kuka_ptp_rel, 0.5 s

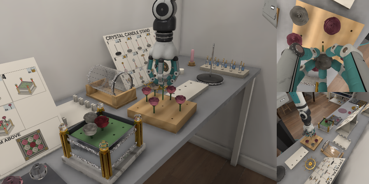R joints -5 42 124 0 13 -128, 459 33 144, 0 0 -100, -67 74 0, 31, tips 0 -23 145, 22 -8 146, 14 19 146, -14 19 146, -22 -7 145. Torso joints 879. Base. Camera 242 738 431, 38 -83 -41, -91 -40 -3

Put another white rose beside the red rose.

PTP_REL {A1 -4.43, A2 -4.19, A3 0.23, A4 -0.08, A5 3.96, A6 4.24}
GRIP(16.2)
SET_thumb({thumb_x 0.0, thumb_y 0.9, thumb_z -0.1})
SET_middle({middle_x -0.1, middle_y -1.0, middle_z -0.1})
SET_ring({ring_x 0.4, ring_y -0.4, ring_z -0.9})
SET_little({little_x 1.0, little_y 0.5, little_z 0.0})
